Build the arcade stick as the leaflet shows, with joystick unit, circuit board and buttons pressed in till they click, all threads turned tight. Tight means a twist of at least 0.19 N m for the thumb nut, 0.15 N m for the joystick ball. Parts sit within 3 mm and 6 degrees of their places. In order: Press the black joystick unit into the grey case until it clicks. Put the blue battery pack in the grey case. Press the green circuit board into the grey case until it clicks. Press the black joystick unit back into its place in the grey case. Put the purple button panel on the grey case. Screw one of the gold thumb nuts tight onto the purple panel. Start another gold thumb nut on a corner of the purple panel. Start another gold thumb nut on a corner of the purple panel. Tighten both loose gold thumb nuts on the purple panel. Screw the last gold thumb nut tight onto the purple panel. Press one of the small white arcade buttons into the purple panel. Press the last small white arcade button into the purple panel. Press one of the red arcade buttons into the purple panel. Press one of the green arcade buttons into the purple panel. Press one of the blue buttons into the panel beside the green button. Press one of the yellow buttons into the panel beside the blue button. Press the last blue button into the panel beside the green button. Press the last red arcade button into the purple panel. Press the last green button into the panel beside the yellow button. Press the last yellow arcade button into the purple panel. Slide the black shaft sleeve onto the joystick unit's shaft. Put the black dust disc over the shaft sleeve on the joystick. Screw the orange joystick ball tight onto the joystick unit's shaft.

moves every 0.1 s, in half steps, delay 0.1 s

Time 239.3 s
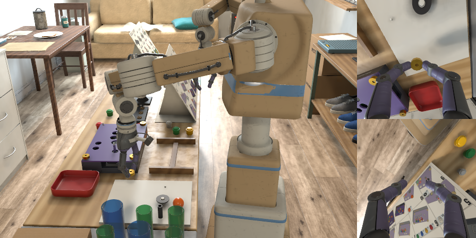C525 R530645648500600500415500448037t500473646i500526647e560556686 L459663505500600500468500405019t500519646i500483646e478569461

L476490495500460500500
L476490495500462500500
L476490495500462500500
L474488495500460502500
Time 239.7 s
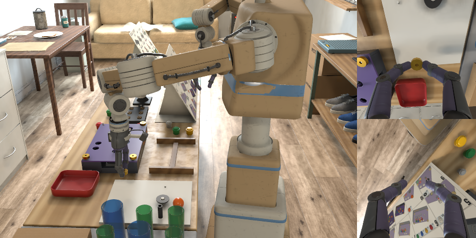C525 R530645648500600500415500448037t500473646i500526647e560556686 L454661504500600500495500400019t500519646i500483646e478569462

L474490495500462502500e495494516
L474490495500462500500
L476488495500462500500
L476488495500460502500e495484518
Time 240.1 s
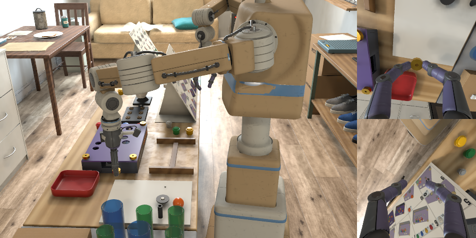C525 R530645648500600500415500448037t500473646i500526647e560556686 L449660503500600500520500402019t500519646i500483646e477569464

L476490495500462502500e495478520
L474490495500462500500e497484524
L474490495500462500500
L474488493500462502500
